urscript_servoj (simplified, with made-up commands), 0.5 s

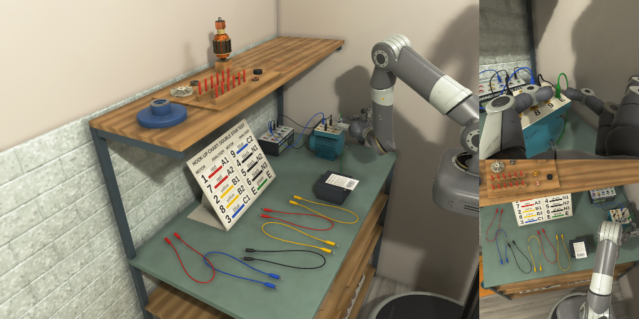R joints 19 56 -15 125 47 -104 135, 585 -400 195, 74 -67 -1, -67 -74 0, 20, tips 0 -23 158, 30 124 158, 0 21 160, -30 123 158. Torso joints 850. Base. Camera 160 1200 910, 47 -73 -49, -86 -51 -6
servoj([0.3315, 0.9755, -0.2614, 2.1737, 0.8119, -1.8139, 2.3505])
rq_move(222)
set_thumb([0.000, -0.023, 0.158])
set_index([0.030, 0.124, 0.158])
set_middle([0.000, 0.021, 0.160])
set_ring([-0.030, 0.123, 0.158])
set_torso([0.850])
set_base([0.000, 0.000, 0.0000])

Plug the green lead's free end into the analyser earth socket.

servoj([0.3101, 0.7964, -0.2479, 2.3853, 0.6804, -1.6422, 2.3507])
rq_move(221)
set_ring([-0.030, 0.125, 0.156])
set_base([0.000, 0.000, 0.0003])
